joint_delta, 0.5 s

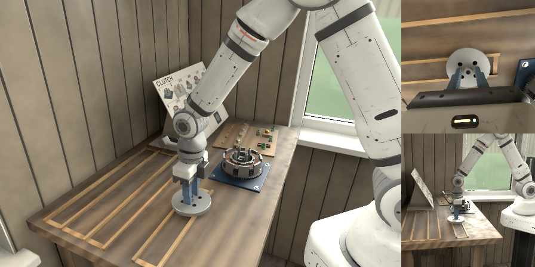R joints 48 27 120 0 32 -1, 363 -332 36, 0 -1 -100, -72 -70 0, 33. Torso joints 504. Base. Camera 540 220 507, -31 -84 -44, -94 34 1

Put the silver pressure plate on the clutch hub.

R500501500500500500467 B500500500
